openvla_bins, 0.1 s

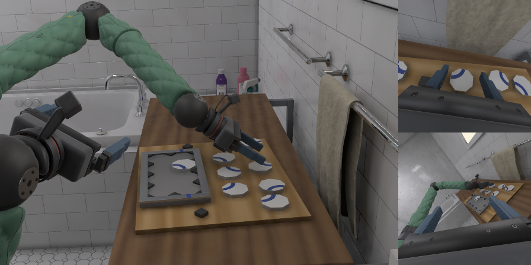R -169 -8 744, 29 -26 92, 88 46 -15, 110. L 155 52 1254, 84 51 16, -4 36 -93, 73. Base. Camera 1404, -4 -93 -36

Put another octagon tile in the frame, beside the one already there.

128 128 128 128 128 128 255 129 128 129 128 128 128 169 128 128 128
